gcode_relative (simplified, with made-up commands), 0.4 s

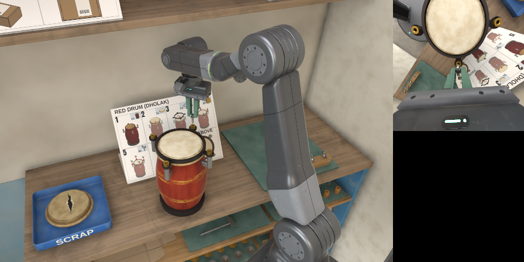R 580 -90 330, -1 0 -100, 90 44 -1, 12. Base. Camera -112 510 967, 59 -52 -62, -66 -75 0

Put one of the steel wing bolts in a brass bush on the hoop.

G91 G1 X-0.1 Y0.3 Z-12.1 A0.0 B0.0 C0.0 S0.0
